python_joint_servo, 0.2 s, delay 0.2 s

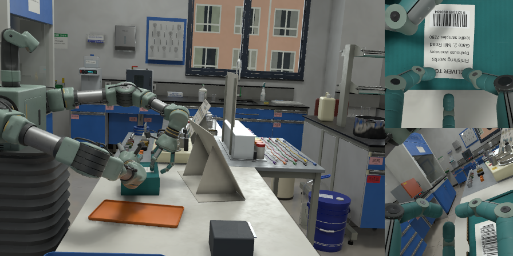R joints 76 20 -108 89 -142 -49 31, 418 146 993, -27 96 10, 43 22 -88, 22, tips 0 -18 132, 16 9 132, -17 10 133. L joints 100 17 -121 57 -87 109 122, 549 163 932, -38 -5 -93, -55 82 18, 46, tips 0 31 146, 27 -15 146, -26 -16 147. Torso joints 355. Base. Camera 638 -1428 1389, 3 98 -17, 100 -3 5
right.servo_j([1.327, 0.351, -1.890, 1.555, -2.480, -0.859, 0.534])
right.gripper.move(0.022)
right.move_thumb(0.000, -0.018, 0.132)
right.move_index(0.016, 0.009, 0.132)
right.move_middle(-0.017, 0.010, 0.133)
left.servo_j([1.742, 0.299, -2.112, 0.992, -1.513, 1.903, 2.123])
left.gripper.move(0.046)
left.move_thumb(0.000, 0.031, 0.146)
left.move_index(0.027, -0.015, 0.146)
left.move_middle(-0.026, -0.016, 0.147)
torso.move(0.355)
base.move(0.000, 0.000, 0.000)

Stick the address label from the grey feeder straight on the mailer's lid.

right.servo_j([1.333, 0.394, -1.886, 1.660, -2.484, -0.790, 0.484])
right.gripper.move(0.023)
right.move_thumb(0.000, -0.019, 0.132)
right.move_index(0.016, 0.008, 0.132)
right.move_middle(-0.017, 0.010, 0.132)
left.servo_j([1.731, 0.297, -2.114, 0.996, -1.520, 1.885, 2.138])
left.gripper.move(0.045)
left.move_thumb(0.000, 0.029, 0.147)
left.move_index(0.023, -0.022, 0.147)
left.move_middle(-0.027, -0.016, 0.147)
